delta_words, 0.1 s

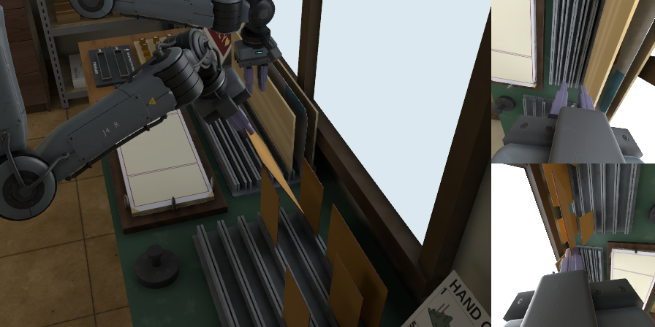R 0 661 909, 48 87 15, -83 50 -26, 1. L 25 774 1246, 1 100 0, 95 -1 31, 23. Base. Camera 1021, 0 64 77, 100 0 0

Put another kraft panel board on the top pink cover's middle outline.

R right 0 tipaway 0 close 1 L right 0 B499505500
